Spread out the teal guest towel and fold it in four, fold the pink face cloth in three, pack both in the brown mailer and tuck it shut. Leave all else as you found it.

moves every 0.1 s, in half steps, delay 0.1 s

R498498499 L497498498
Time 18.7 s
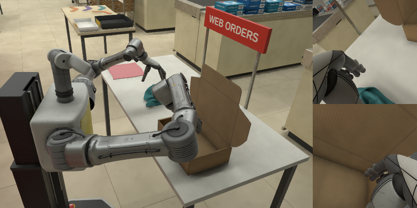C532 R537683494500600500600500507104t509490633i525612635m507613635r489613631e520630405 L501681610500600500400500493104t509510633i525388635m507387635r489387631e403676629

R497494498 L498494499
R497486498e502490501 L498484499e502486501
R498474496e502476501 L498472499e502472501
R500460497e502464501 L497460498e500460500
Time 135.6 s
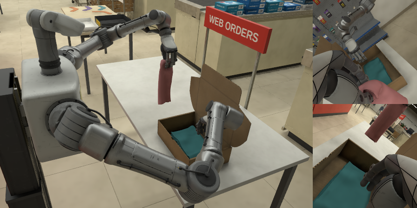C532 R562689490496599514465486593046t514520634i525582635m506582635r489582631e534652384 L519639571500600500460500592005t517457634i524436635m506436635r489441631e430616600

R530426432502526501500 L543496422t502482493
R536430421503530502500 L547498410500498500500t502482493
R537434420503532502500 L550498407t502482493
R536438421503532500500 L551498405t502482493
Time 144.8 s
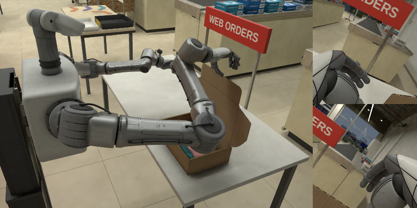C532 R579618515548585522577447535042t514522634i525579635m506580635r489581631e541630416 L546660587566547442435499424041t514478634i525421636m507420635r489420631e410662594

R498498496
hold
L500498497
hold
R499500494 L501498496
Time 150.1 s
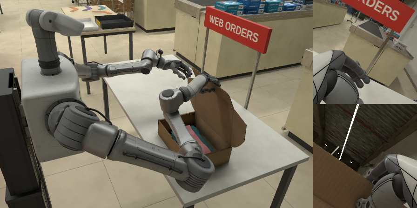C532 R565639509586533539530406514003t517539634i525562635m506556635r489558632e532660400 L547660586567547443435500424041t514478634i525421636m507420635r489420631e411663593

R472560484522500452500t500510497i499493498m500497498r500496498e475544490
R481574488519500459500t499508498m500495497r500495498e477540500
R491570495512498471500t499504499i499495499m499493496r500493497
R502556501507498485500t498502500i499495499
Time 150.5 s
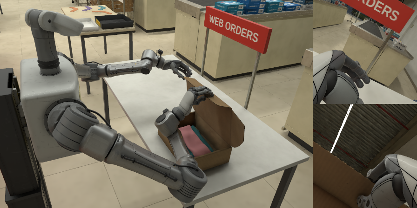C532 R560649507591502542501400501000t518544633i524559635m507559636r489559632e528668399 L547660585567547443435500424041t514478634i525421636m507420635r489420631e411663593

R507538501503500492500t498503499m499491496r500494497
R507526501502500497500t498504499m500491496
R506518499501500498500t498505498m500493497r500496498
R507516501502500501500t498505498
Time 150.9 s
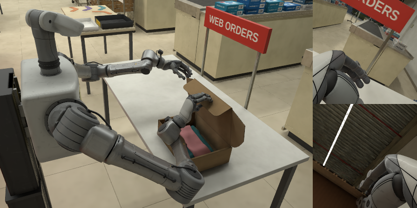C532 R561653507591496542496400498002t517542634i524560636m507560636r489558632e527670400 L547660586567547443435500424041t514478634i525421636m507420635r489420631e411663593

R506516502t499502499i500498499m500496498r500498499
Rt500500501i500499500m500499500r500499500
R503510500t500499500i500499499r500499500
Rt500499500i499499499m500498499r500499499
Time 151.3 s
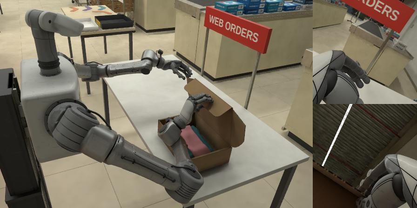C532 R562654507591495542496400498006t517541634i525563636m507564638r488562633e527670401 L547660586567547443435500424041t514478634i525421636m507420635r489420631e411663593

R501506498499500502500t500499499m500498498
Rt500498500i499499499m499499498r500499498
Rt499495500i500503499m499502498r500504499
Rt498491501i500507499m499508498r500509499
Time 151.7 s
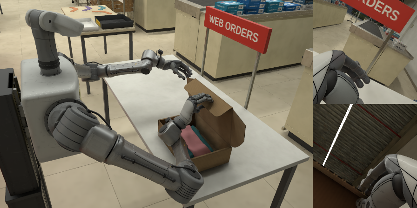C532 R562654507591496542496400498011t517538633i524566636m506566637r488565632e527670401 L547660586567547443435500424041t514478634i525421636m507420635r489420631e411663593

Rt498488501i500511499m500511498r501507498
Rt498487500i500512498m500512497r501510498
Ri501511499m501510498r501512498
Rr500510498
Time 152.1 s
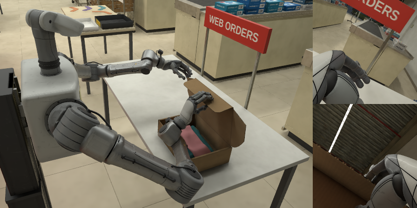C532 R562655508591496542496400498041t514524634i524581634m506582634r489581631e526670401 L547660586567547443435500424041t514478634i525421636m507420635r489420631e411663593

hold
Ri500499500m500499500r500501500
Ri500497500m500497500r500501500
Ri500496500m500495500r500495501
Ri500494501m500494501r500494501
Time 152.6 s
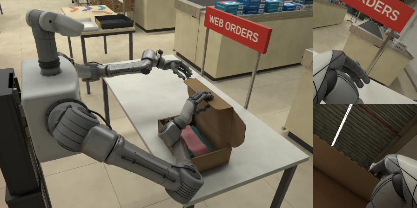C532 R562655507591496542496400498046t514522634i525585635m507585634r489586630e526670401 L547660586567547443435500424041t514478634i525421636m507420635r489420631e411663593

Ri500494501m500493501
Ri500494500m500494500r499495501
Ri500494500m500494500r499495501
Rm500494499
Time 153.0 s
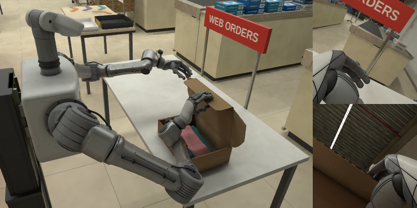C532 R562654507591496542496400498042t514522634i525581636m507581636r489581631e526670401 L547660586567547443435500424041t514478634i525421636m507420635r489420631e411663593

Ri499495499r500496500
hold
hold
Ri500497500
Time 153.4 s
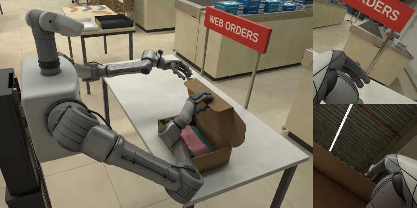C532 R562654507591496542496400498040t514522634i525578635m507578635r488578632e526670401 L547660586567547443435500424041t514478634i525421636m507420635r489420631e411663593

R497502498r500499499
R488502493
R475498486
R454492474e495506484
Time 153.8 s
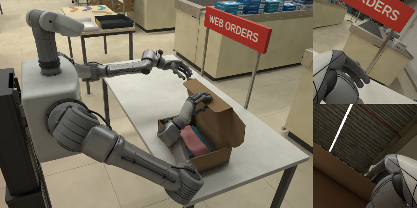C532 R560655506591496542497400498039t514523634i525578636m507578635r488578631e526671400 L547660586567547443435500424041t514478634i525421636m507420635r489420631e411663593

R439488465500500503500r501500500e493508477
R446490453505498509500r500501500e487514467
R467490444512496520500t500499500i500500499m499500499r500503500e486516459
R502492433520494536500i500501499m499501499e485512448
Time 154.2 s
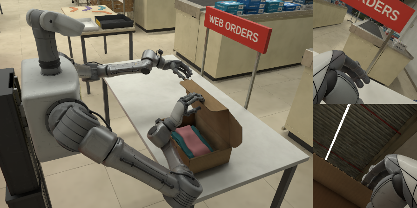C532 R550653498590501544504400495038t514522634i525576635m507577635r489579631e524673393 L547660586567547443435500424041t514478634i525421636m507420635r489420631e411663593

R530496425524492547500i500502500e483506434
R551498418530492553500i500503501m500501500e483500424 L500498497
R560500413533492559500m500499500e484492417
R566502412533490561500m500498500e483484411
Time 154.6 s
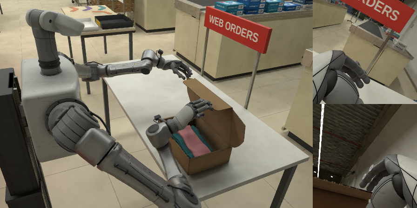C532 R558653483582525552541412478042t514522634i525580636m506581635r489581631e521673377 L547660586567547443435500424041t514478634i525421636m507420635r489420631e411663593

R567502413532490560500e481474407
R567500413533490559500m500499500e480464406
R566500412533492561500e481450404
R566502412533492561500m500501501e478440404
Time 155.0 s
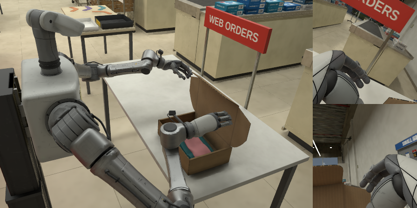C532 R572655466561543566576444466041t514522634i525580636m506579635r489581631e517666356 L547660586567547443435500424041t514478634i525421636m507420635r489420631e411663593

R566502415532490560500e477430406
R570504423530488556500m500501500e478424417
R571506438525484550500 L498498496
R577508469518476539500 L501498493
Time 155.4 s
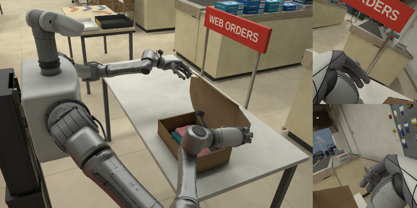C532 R585657452535548580594486467042t514522634i525580636m506580635r489581631e512651339 L547660585567547443435500424041t514478634i525421636m507420635r489420631e411663593

R580510501511470529500 L502500491
R582512531506464515500 L503500490500498500500
R577512545502462504500 L501500488
R558506540500470500500 L500498490
